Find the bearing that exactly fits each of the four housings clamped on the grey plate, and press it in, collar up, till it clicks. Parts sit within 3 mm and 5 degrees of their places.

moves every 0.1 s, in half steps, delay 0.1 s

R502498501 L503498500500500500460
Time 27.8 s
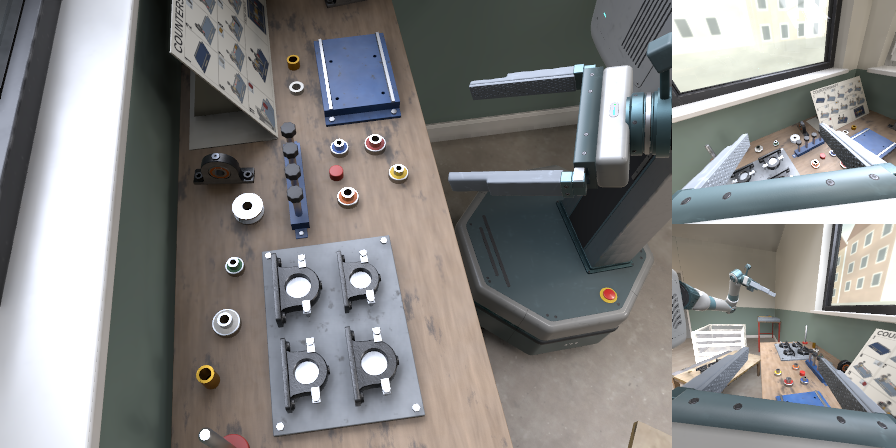C560 R526670499490507401401510511128e603712579 L533627355412538528529496596128e629651279

L494510508498500499460
L483526520498502496460
L464550538496502492460
L449570552496504489468
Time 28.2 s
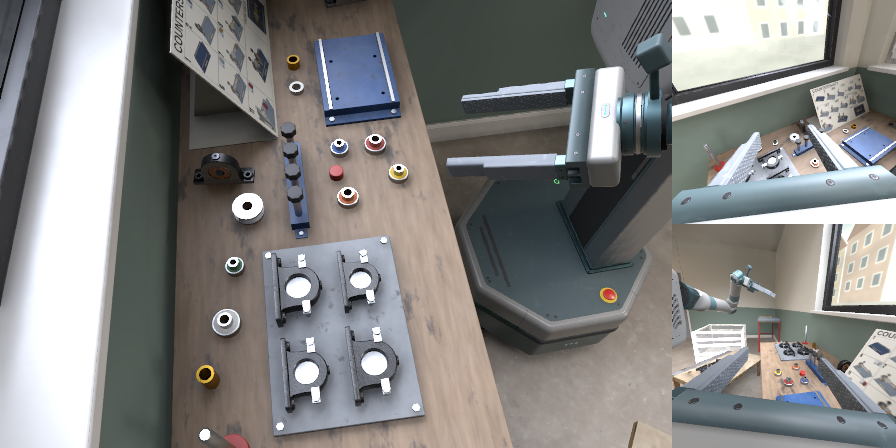C560 R526670499490507401401510511128e603712579 L530632358413541528529497596056e623654280

L441584563494504485500
L439592569494504485500
L441594573492504484500
L445596574494504485500e400560561
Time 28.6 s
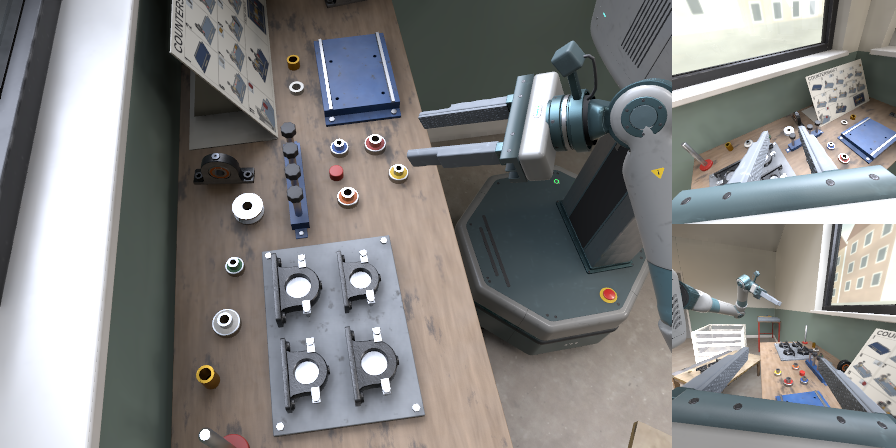C560 R526670499490507401401510511128e603712579 L519647370418549529531498595054e604663288

L450598575494506485500e410560565
L453598577494506485500
L457598578492506484500
R503498500 L462598581491504486500
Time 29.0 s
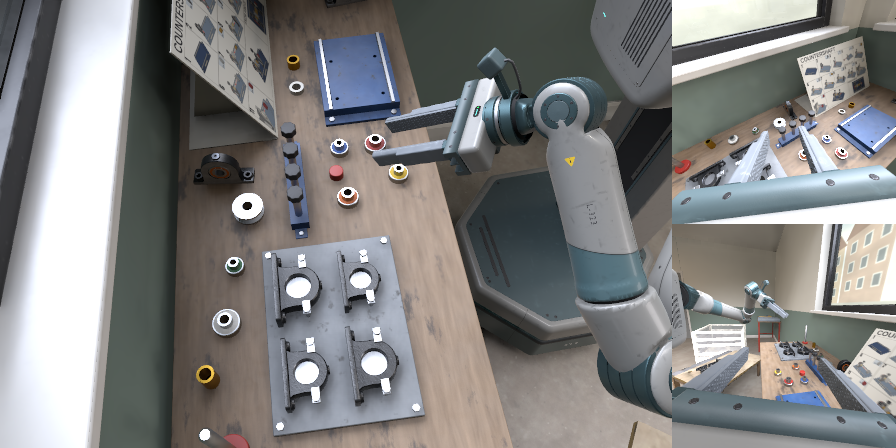C560 R526670499490507401401510511128e603712579 L509665383424558529535499594054e589673299

L471598583492504487500
L479600586494504485500e442556574
L487598588494504485500e447556575
L498598590494506485500e452554579
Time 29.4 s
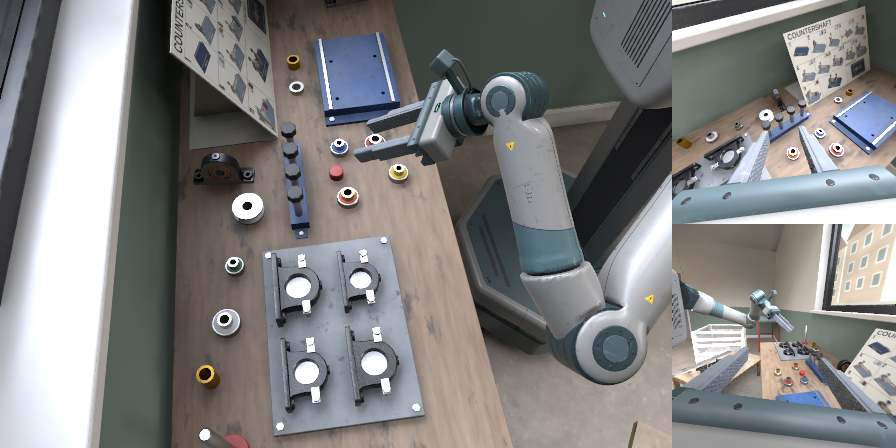C560 R526671499490507401401510511128e603712579 L504685400431567528537500593054e578682312

L511596593494506485500e458550576
L521594593494504485500e463548577
L528592593494504485500e468548581
L531592593492504484500e470550580
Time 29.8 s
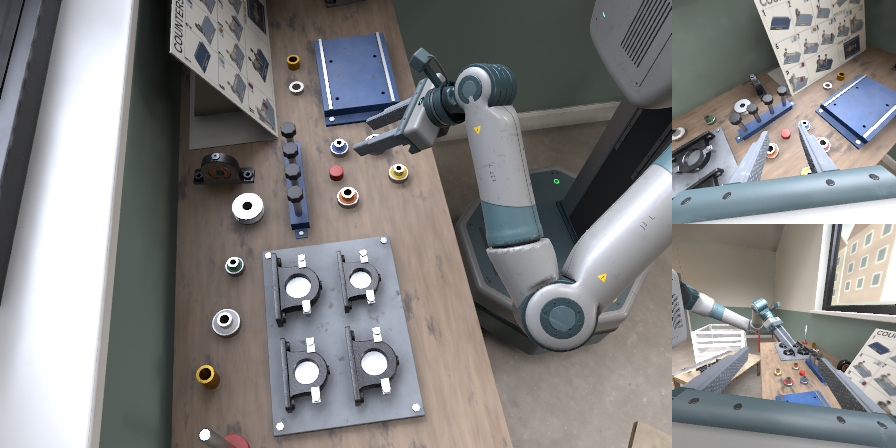C560 R526670499490507401401510511128e603712579 L507700415438573527540500592054e571691326

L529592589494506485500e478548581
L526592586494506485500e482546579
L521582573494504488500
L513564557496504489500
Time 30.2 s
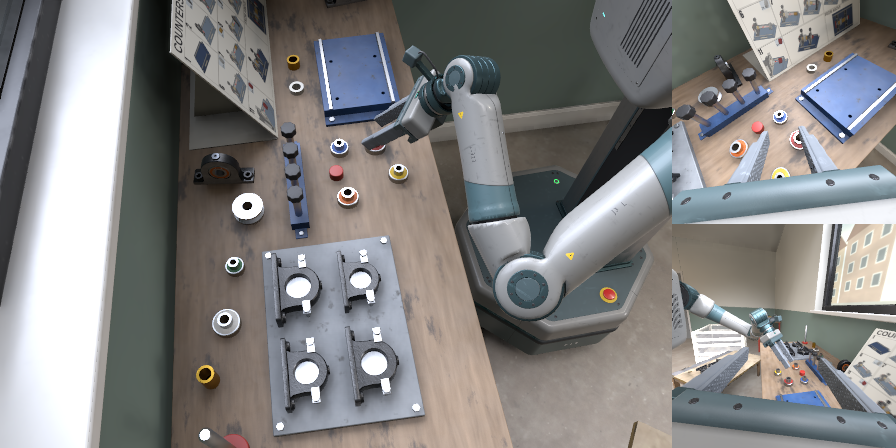C560 R526671499490507401401510511128e603712579 L511716431445580525542500591054e567699339

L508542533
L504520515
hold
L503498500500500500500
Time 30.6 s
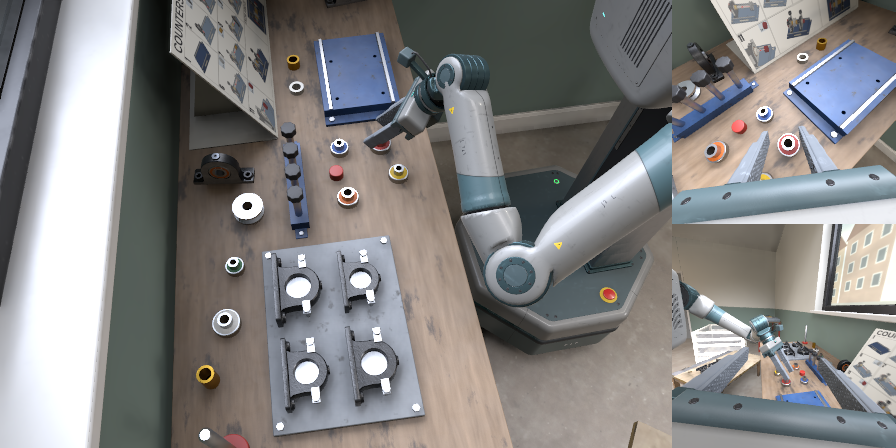C560 R526671499490507401401510511128e603712579 L511722435448582525543500590054e567701343

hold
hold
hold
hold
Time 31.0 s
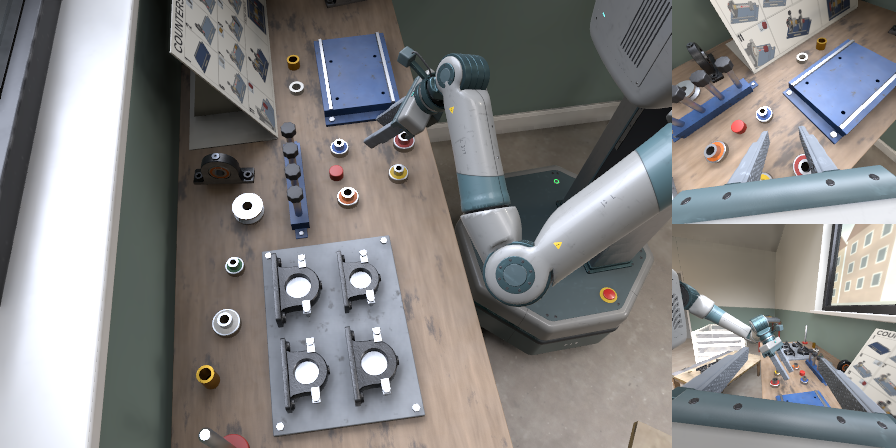C560 R526671499490507401401510511128e603712579 L512722435448582525543500590054e567701343

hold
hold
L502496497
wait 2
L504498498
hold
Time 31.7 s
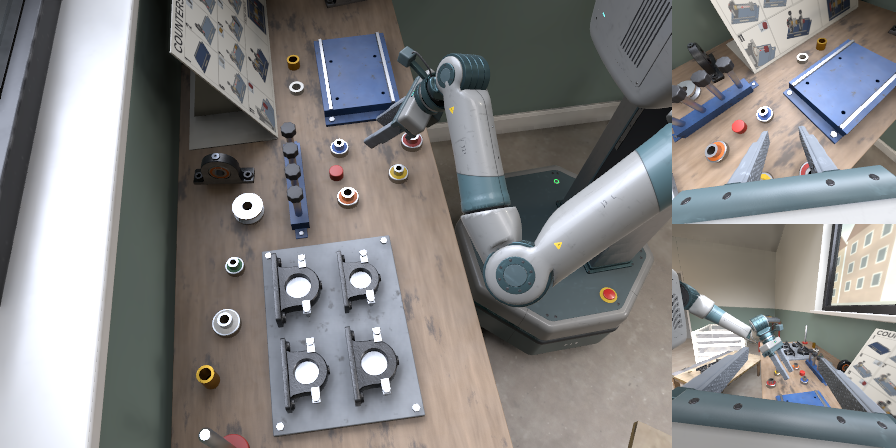C560 R526671499490507401401510511128e603712579 L512722435448582525543500590054e567701343

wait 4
L501474498
L499452492
L484438461500494500500
L469446425500490500500e502468454
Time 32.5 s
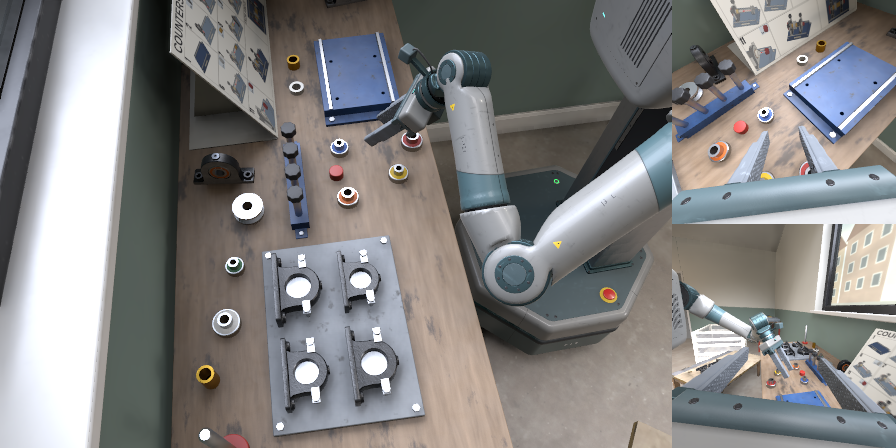C560 R526671499490507401401510511128e603712579 L511717434448582525543500590054e564697342

L455460392502486501500e520472433
L450476379502486501500e533476422
L447486374500484503500e538476421
L446492375500484503500e542478427
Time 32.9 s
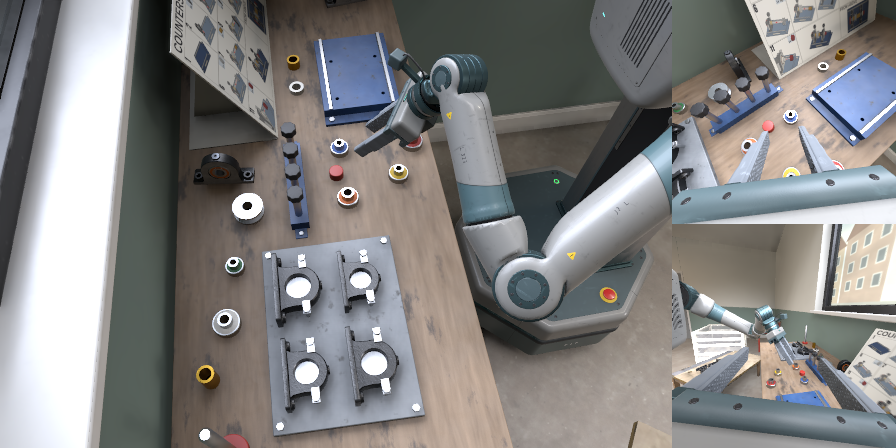C560 R526671499490507401401510511128e603712579 L504711416446581521536500593054e569693329

L446496375499484502500e542482434
L447500374499486502500
L447500374499486502500
L445502372500484503500
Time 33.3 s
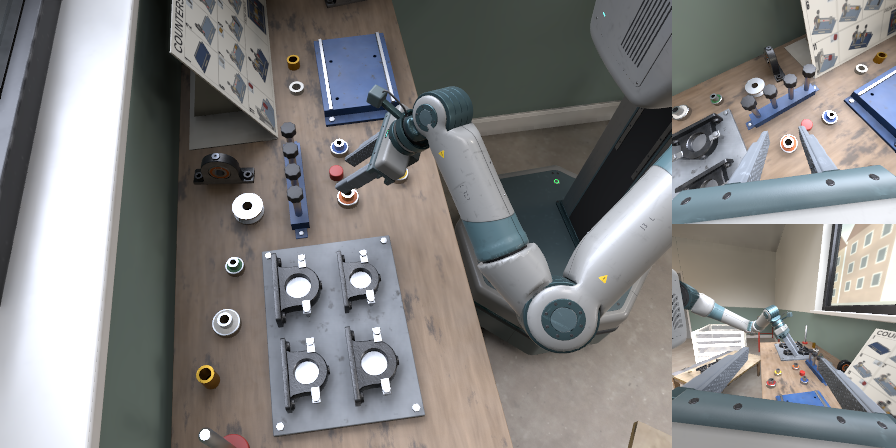C560 R526671499490507401401510511128e603712579 L494710394444581516527500596054e576689318

L447502374500484503500
L447504374500484503500
L447506374499484502500
L447508374499484502500e525490473
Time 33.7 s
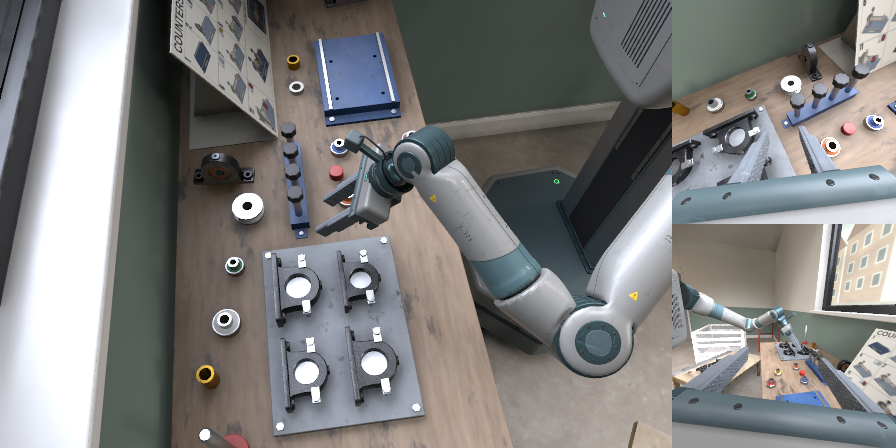C560 R526670499490507401401510511128e603712579 L484711372442580511518500598054e582685310

L448512375502484501500
L450518376500484503500
L449526380500486503500
L455534389499486502500
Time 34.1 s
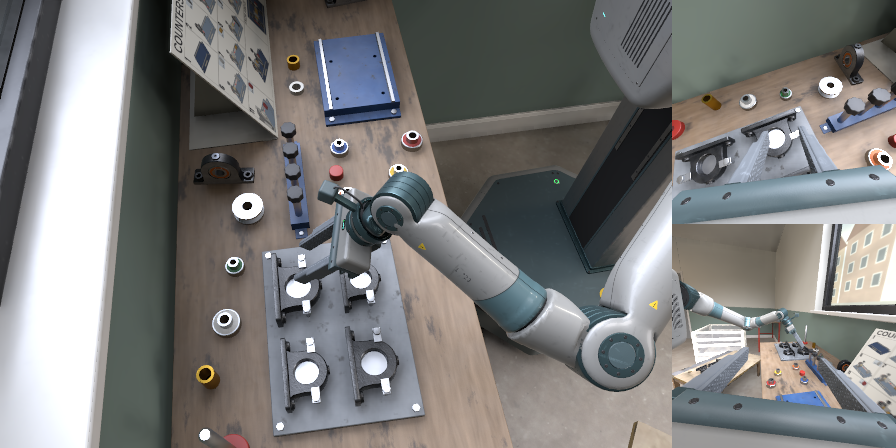C560 R526670499490507401401510511128e603712579 L474714350441580506509500600054e586683306

L464538411499488502500
L475536439499490502500
L488524469
R503498500 L497510488
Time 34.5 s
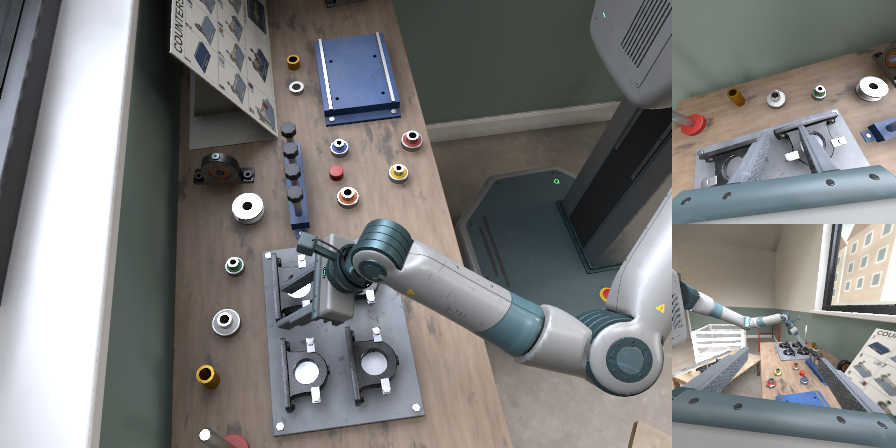C560 R526670499490507401401510511128e603712579 L468721335440580501502500600054e587684306

hold
hold
hold
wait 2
L503474500
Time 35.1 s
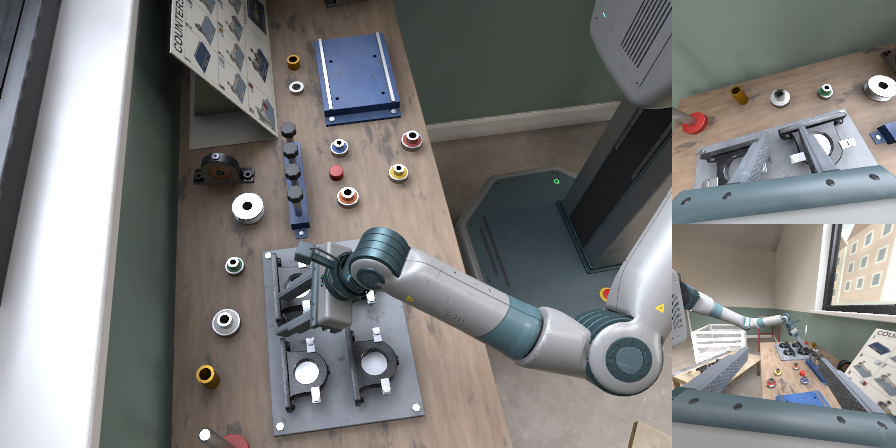C560 R526670499490507401401510511128e603712579 L468722335440580501502500600054e587684306

L505452506
L522436534500502500500
L546446569500506500500
L563462596500508500500
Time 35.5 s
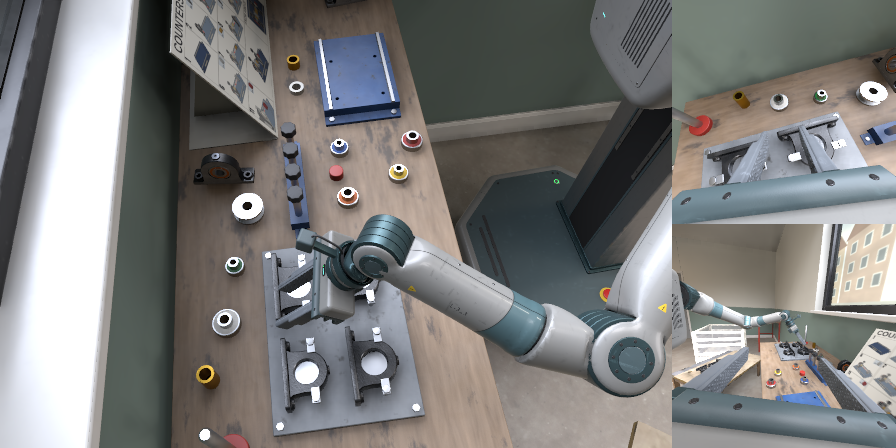C560 R526670499490507401401510511128e603712579 L471713340440580502503500600054e586681305

L572476608501510498500e498516509
L573488614500510497500
L574494615500510497500
L573498616500510497500
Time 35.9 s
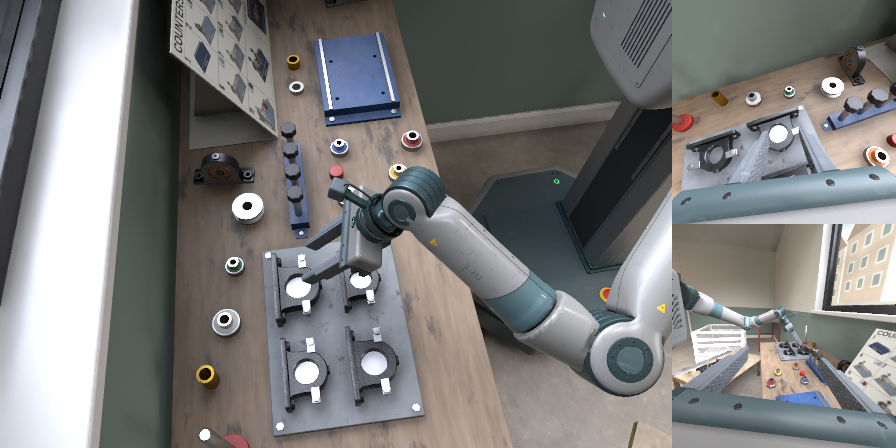C560 R526670499490507401401510511128e603712579 L483710359440580504508501600054e586684306

L574500615501510498500
L574502615501510498500
L574502615501510498500
L575502613500510497500e467530551
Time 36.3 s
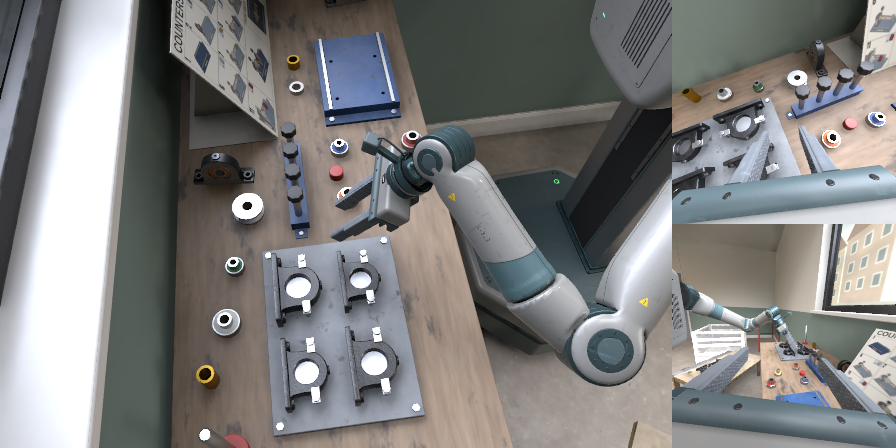C560 R526670499490507401401510510128e603712579 L497710382441580508515501599054e583688311

L574502615501510496500
L574504615500508497500
L573506614500508497500
L574508612500510497500
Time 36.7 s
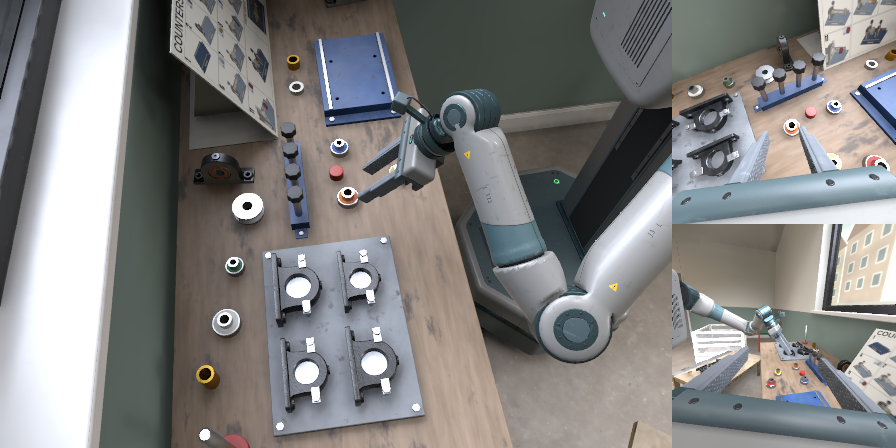C560 R526671499490507401401510511128e603712579 L508711400443581511519501598054e576693322

L574510612501510498500
L574514612501510498500e452508571
L574518612501510498500e442480564
L570526607500510497500e437460558
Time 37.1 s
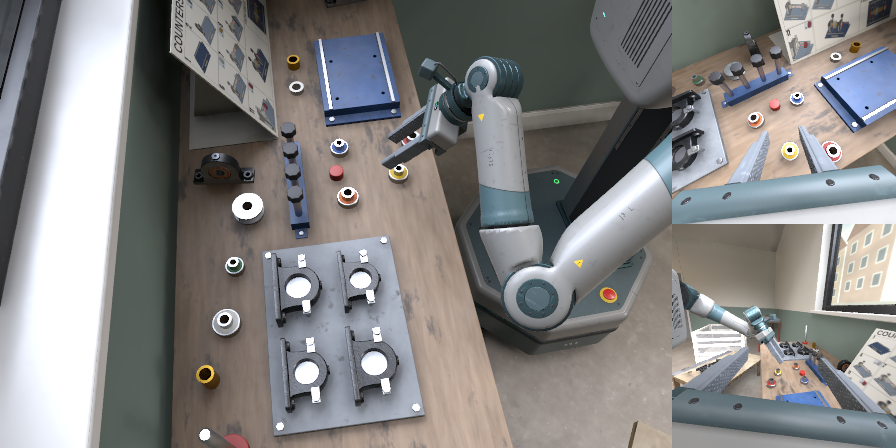C560 R526671499490507401401510511128e603712579 L521714420444582514525501597054e567695334

L565534598500508497500e451480563
L553540576500508497500e474506555
L540538554
L523526527501504498500
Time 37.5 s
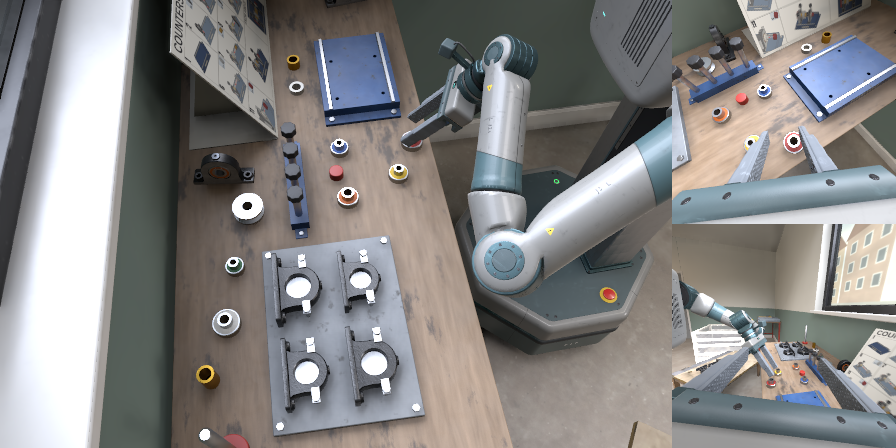C560 R526671499490507401401510511128e603712579 L530720435445582516529501596054e561694345

hold
hold
hold
hold
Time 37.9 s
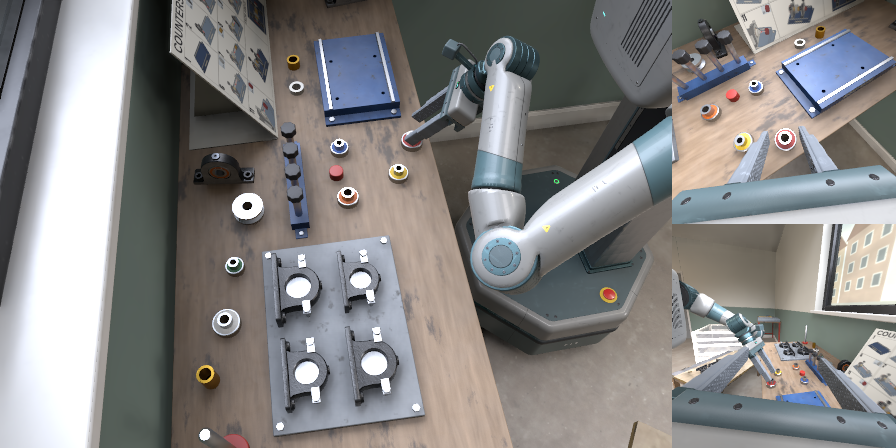C560 R526671499490507401401510511128e603712579 L532722436446582517530500595054e561695346

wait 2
L496514502
L490528503
L490532503
L494526501
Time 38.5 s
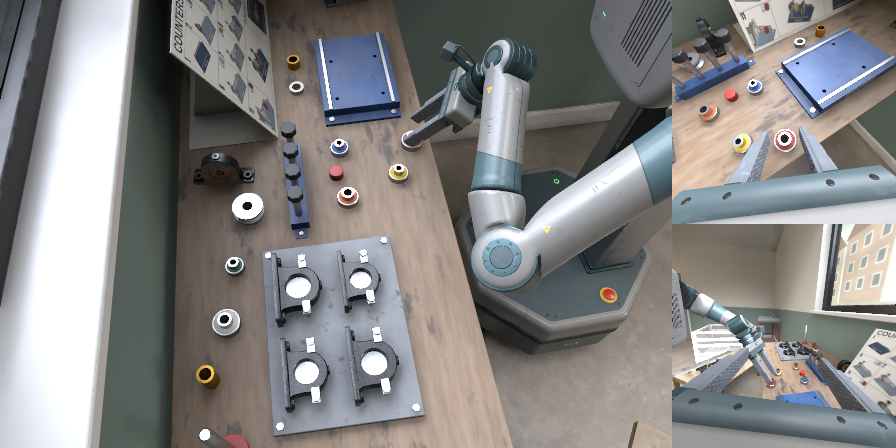C560 R526671499490507401401510511128e603712579 L530725437446583517530500595054e562697345

L500514500
hold
hold
L501498498500500500460
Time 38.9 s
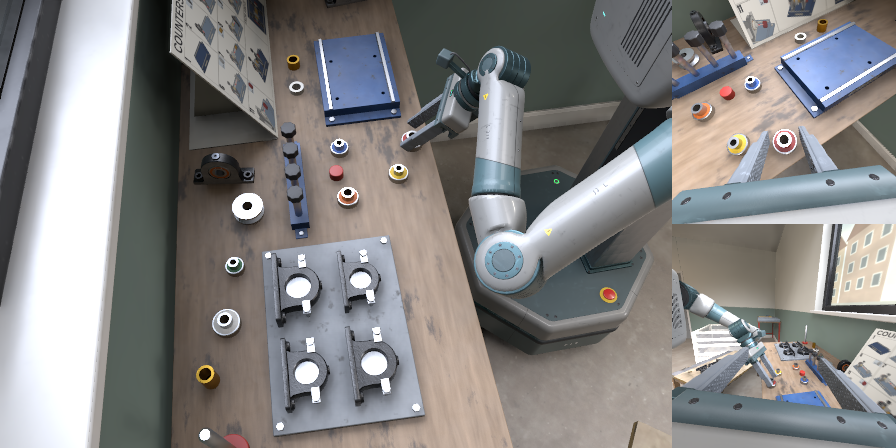C560 R526670499490507401401510511128e603712579 L530728437446582517530500595054e563697345

L501498498500500500460
L501498498500500500460
L503498500500500500475
hold
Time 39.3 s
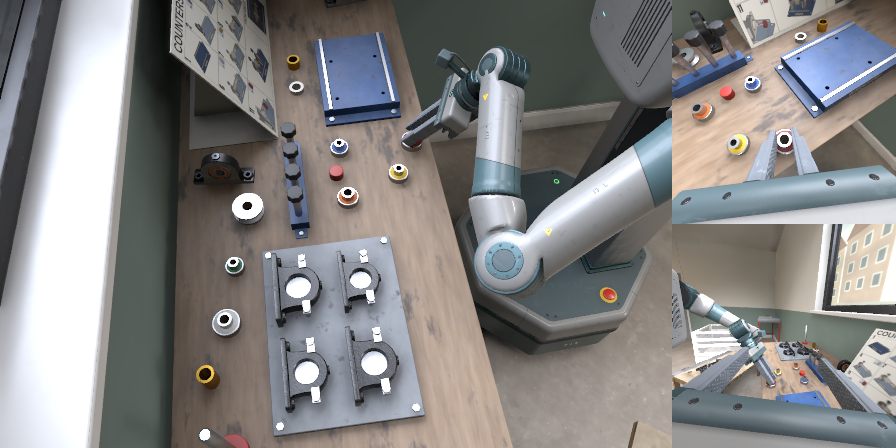C560 R526671499490507401401510511128e603712579 L530728437446583517530500595025e563697345

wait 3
L501472498
L499446494
L485420474502494501500e467440488
L468416449500488500500e461400456
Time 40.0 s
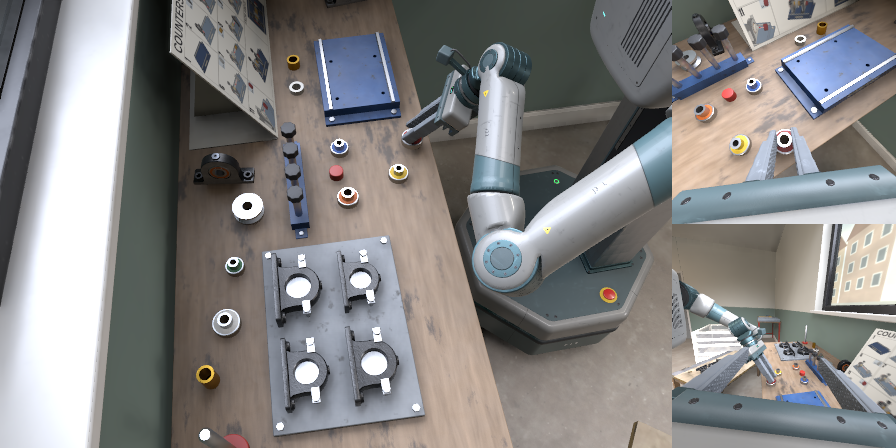C560 R526671499490507401401510511128e603712579 L529723437446583517530500595025e560693345

L446434418500484500500e479390425
L433460398500482500500e507412406
L427484386500480500500
L424492381502480501500
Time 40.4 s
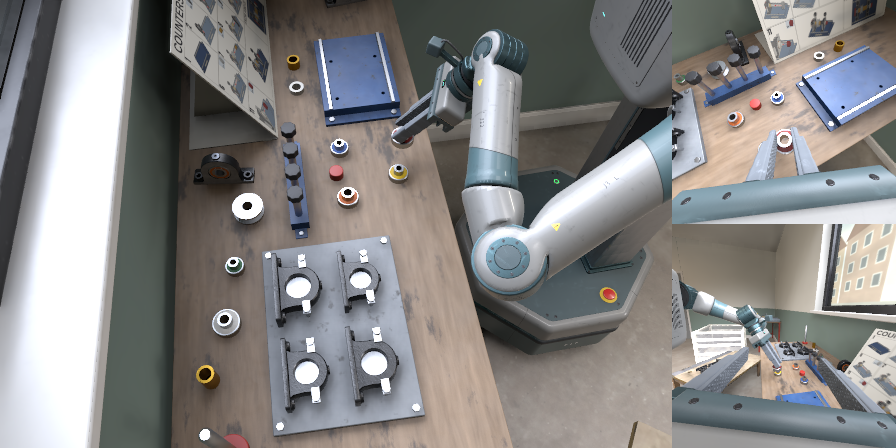C560 R526670499490507401401510511128e603712579 L518712420445583511519500598025e559677331

L424494381500480503500
L423494383500482503500
L423494383499482502500
L423492383500480500500e538484449
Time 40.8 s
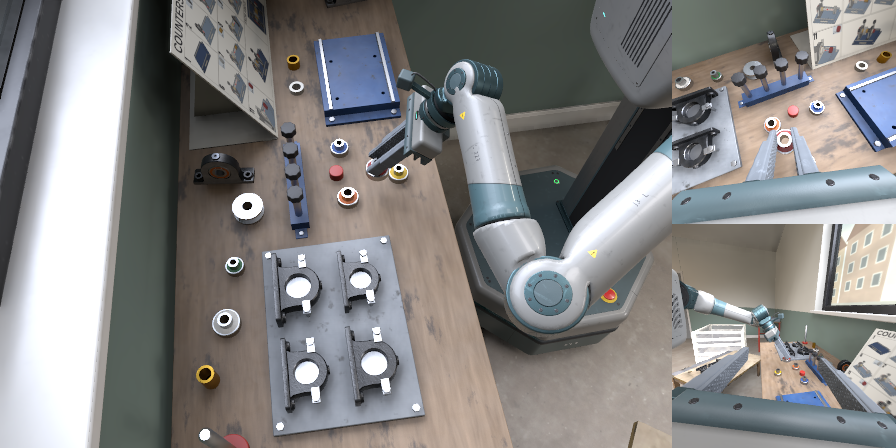C560 R526670499490507401401510511128e603712579 L506712402444582505509500600025e568673317

L424494381500480500500e537498460
L425494382499480502500
L427494384499482502500
L429494390499482502500
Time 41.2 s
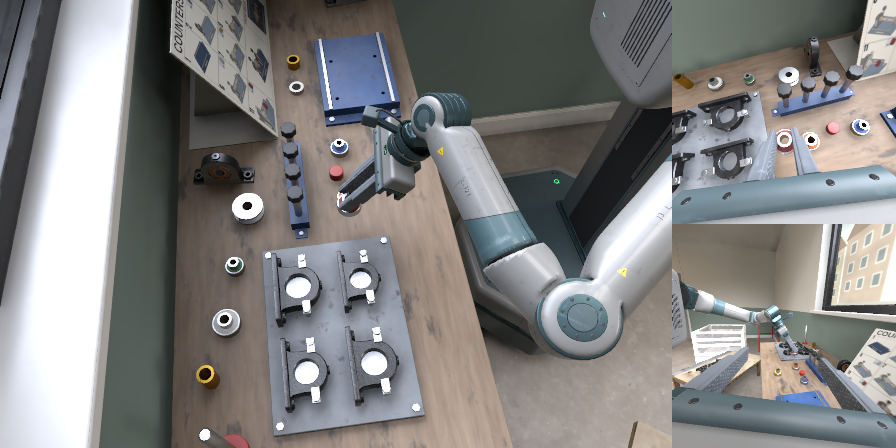C560 R526670499490507401401510511128e603712579 L490711379444583498496500600025e574671310

L441494409500486503500
L456496432500488503500
L477496461
L491496481
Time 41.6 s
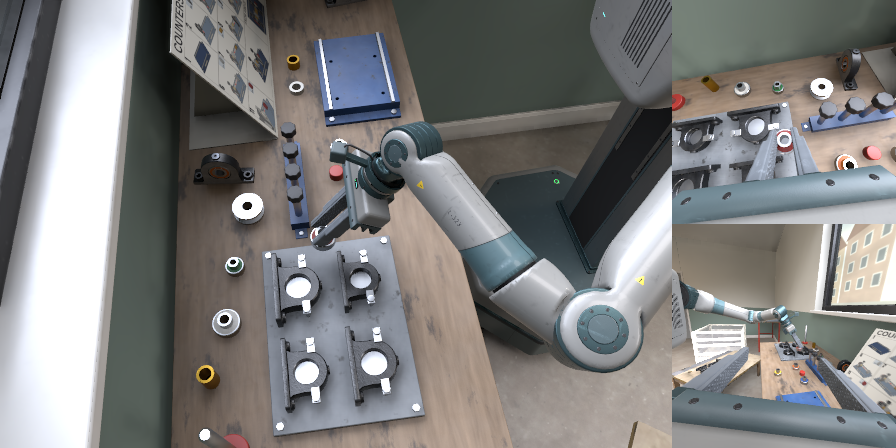C560 R526671499490507401401510511128e603712579 L482711366444582494489500599025e576669308

hold
hold
hold
hold
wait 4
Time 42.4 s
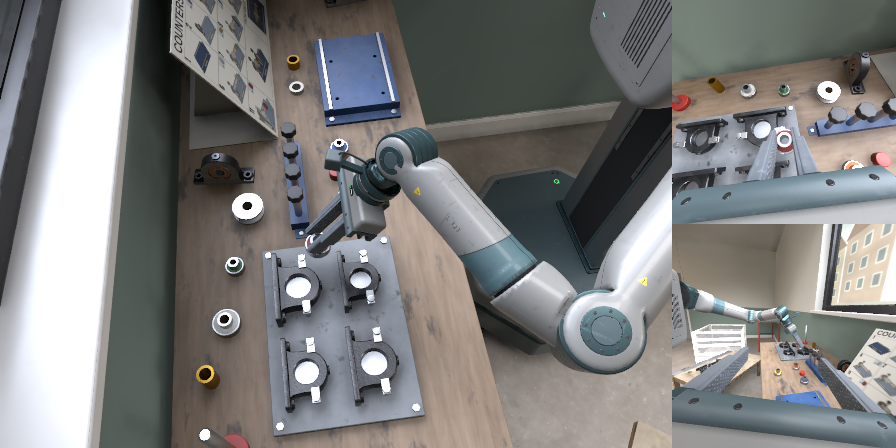C560 R526670499490507401401510511128e603712579 L481711365443582493488500599025e576669307

hold
L502496501
hold
hold
L503498500
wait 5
L488498476
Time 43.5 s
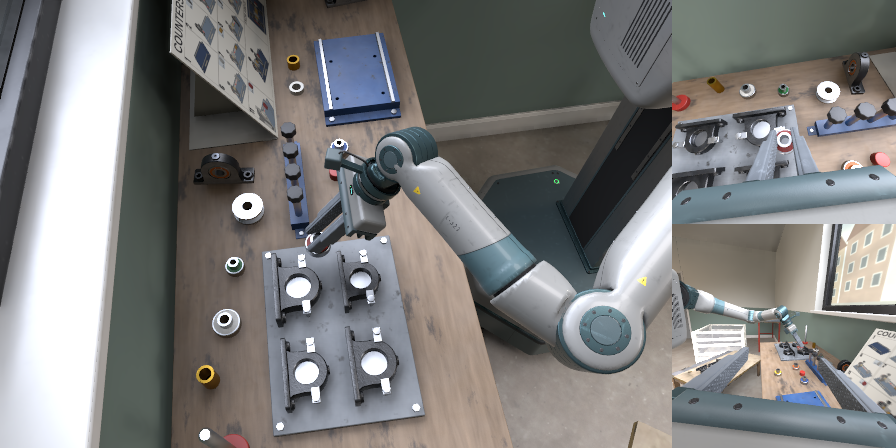C560 R526670499490507401401510511128e603712579 L481711365443582493488500599025e576669308

L473500453
L462502434500500500500
L463506433
L468512442
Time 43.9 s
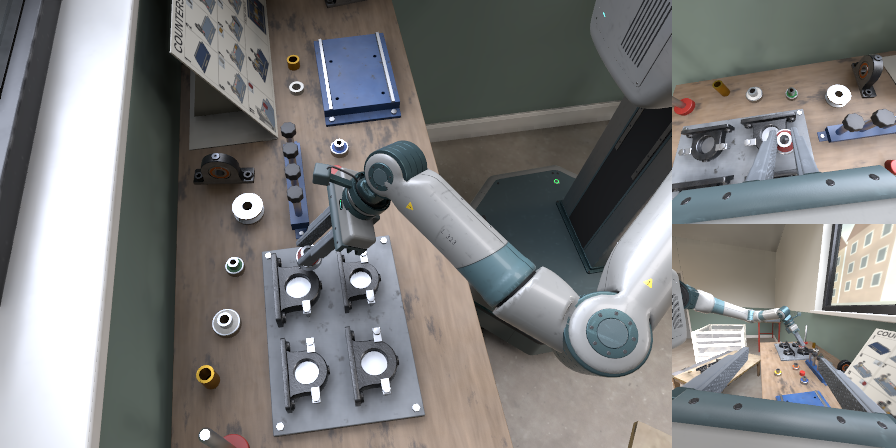C560 R526670499490507401401510511128e603712579 L475712356444582494488500599025e577668306

L476516455
L486522472
L494522485
L499522494
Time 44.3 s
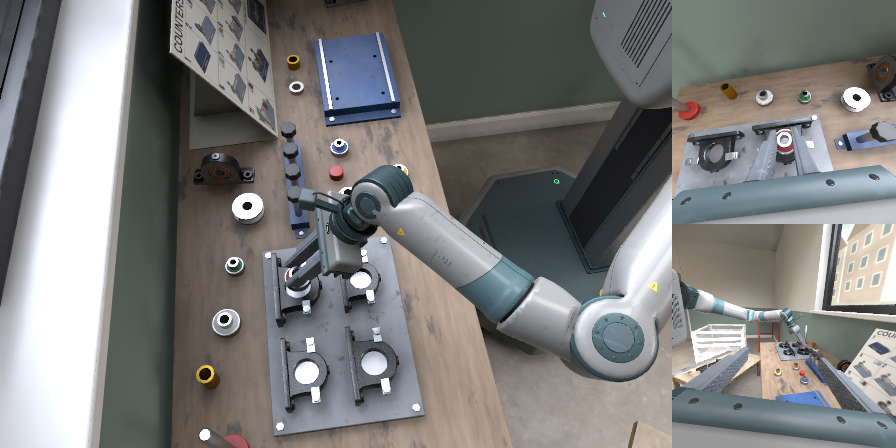C560 R526670499490507401401510511128e603712579 L471716350444582494488500599025e579669305

L501520498
L503518500
L503514500
L503508500
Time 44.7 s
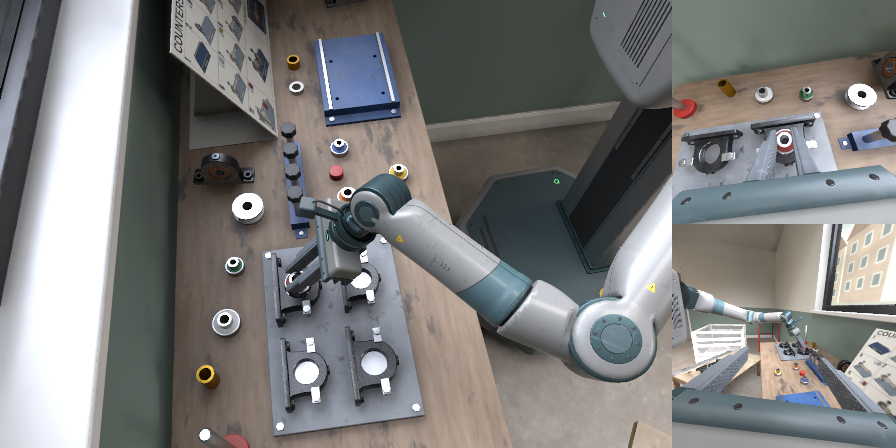C560 R526670499490507401401510511128e603712579 L471719350443582493488500599025e579671305

hold
hold
hold
L503506500
L503514500
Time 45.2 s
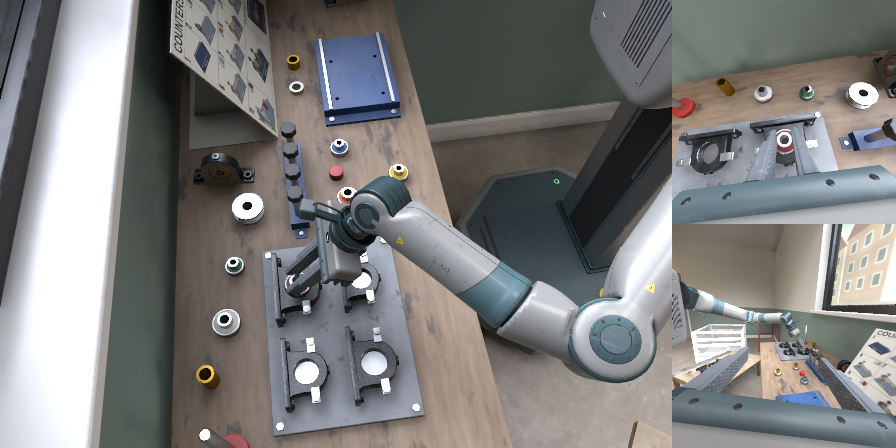C560 R526670499490507401401510511128e603712579 L471720350443582493488500599025e579671305

L503524500
L503530500
L504534501
L503546500
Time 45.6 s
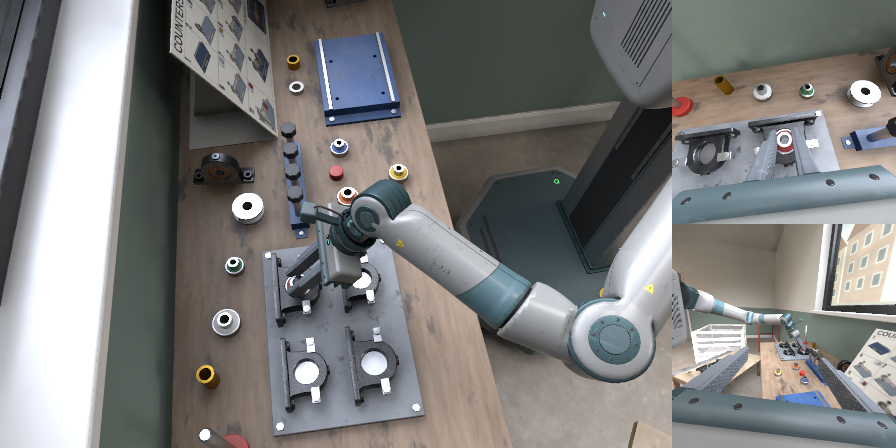C560 R527670499490507401401510510128e603712579 L471722350442581493488500599025e580672306

L503554500501500496500
L504560501
L504560501
L504556501
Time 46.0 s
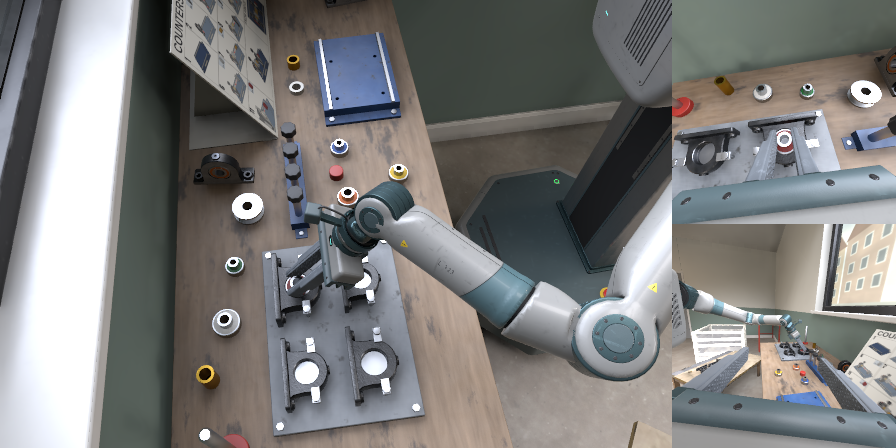C560 R527670499490507401401510510128e603712579 L471723350441580493488500599025e580673306

L504542501
L504526501
L504510501
L504498501
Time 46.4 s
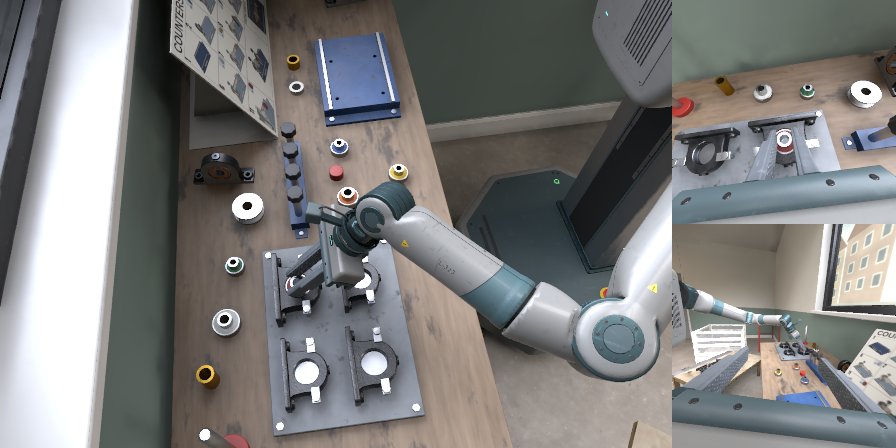C560 R527671499490507401401510511128e603712579 L471723350441581493488500599025e580673306

L504494501
hold
hold
hold
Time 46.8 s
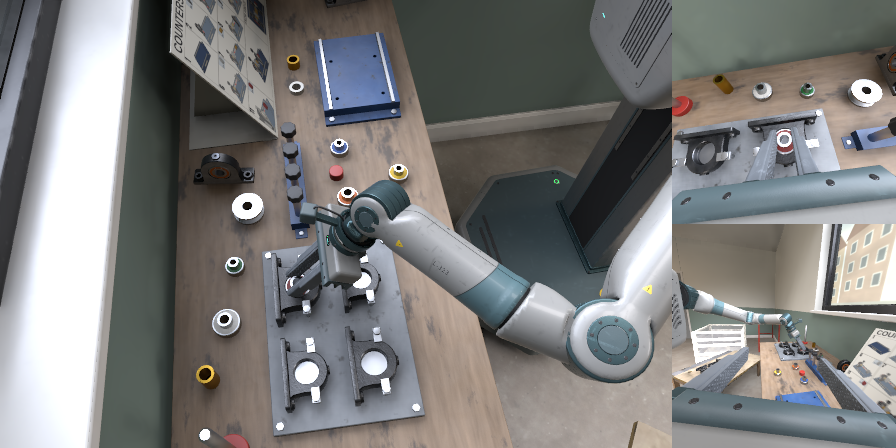C560 R526670499490507401401510511128e603712579 L471723350443582493488500599025e579672306

hold
L503496502500500500511
hold
L503500500
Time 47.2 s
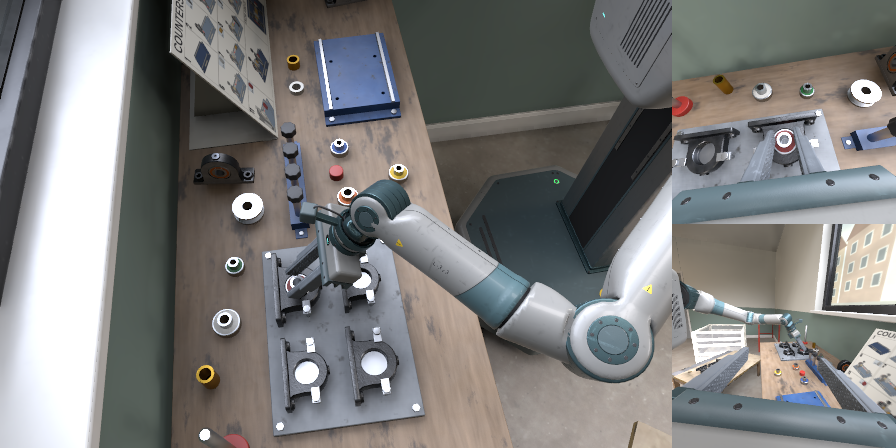C560 R526670499490507401401510511128e603712579 L471723350443582493488500599036e579672306

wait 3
L503498500
hold
hold
L503476500
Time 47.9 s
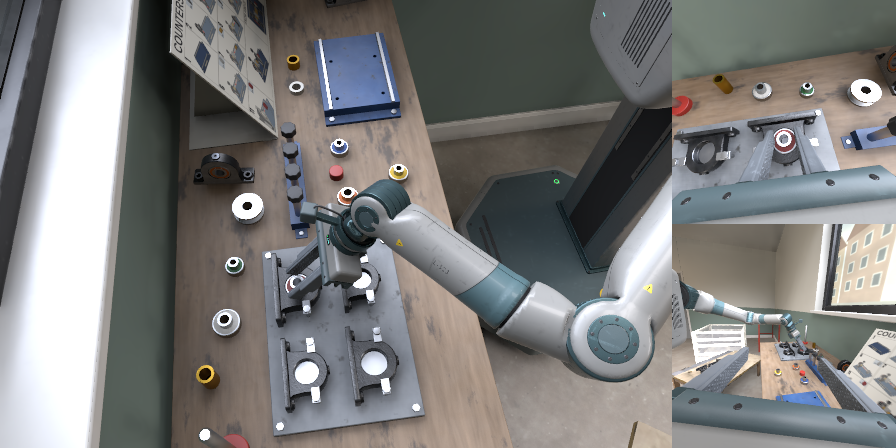C560 R526670499490507401401510511128e603712579 L471723350444582493488500599036e579672306

L505454504
L518436526500506500500
L536438556500512500518
L551454583500518500500
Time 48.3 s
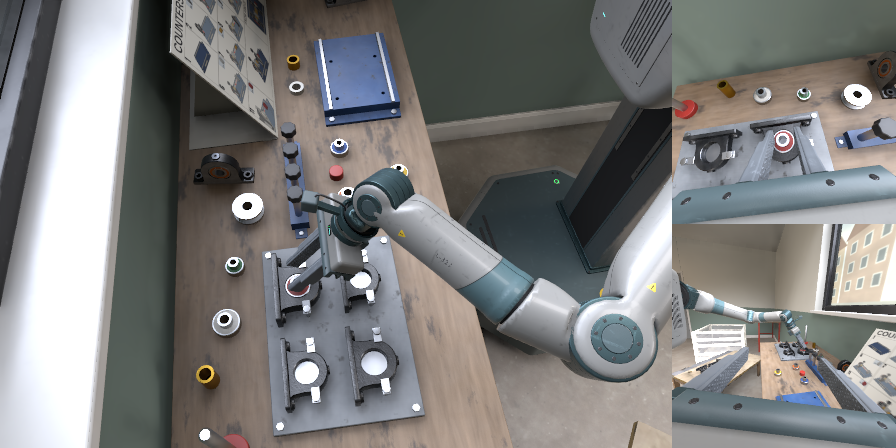C560 R526670499490507401401510511128e603712579 L474714354443582495491500600045e579668305

L561474600500520500500
L565490608501520498500
L563498614501520498500
L556502616500520500500
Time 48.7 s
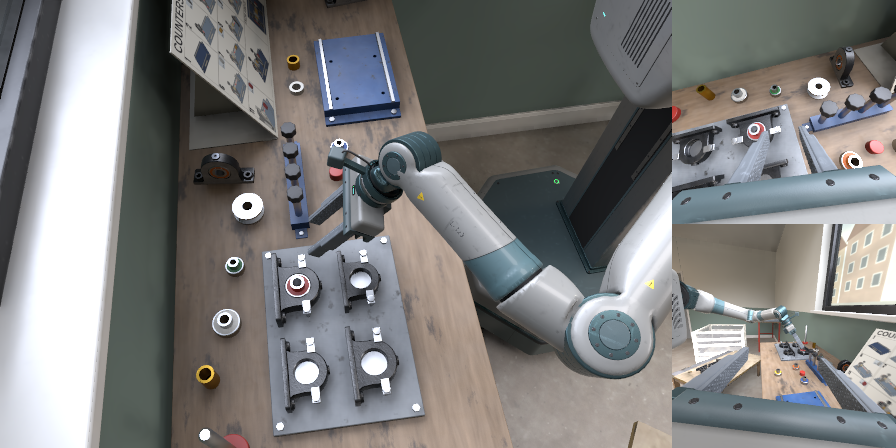C560 R526670499490507401401510511128e603712579 L484711372443582502503500600054e577669307

L546502619500520500500
L536502623500522500500
L524502625501522498500
L515502628501520498500
